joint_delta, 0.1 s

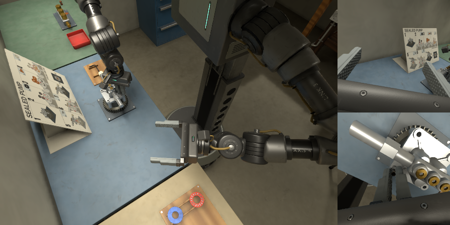R joints 89 5 -109 98 -71 -4 -46, 458 -45 121, 0 0 -100, 75 -66 0, 9. L joints -30 76 -7 133 18 -3 -127, 456 332 304, 84 -54 -7, -55 -84 -5, 110. Torso joints 869. Base. Camera 553 571 868, -26 -47 -84, -88 48 1

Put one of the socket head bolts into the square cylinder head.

R497501500499501499812491 L502500499499499500501500 B500500500
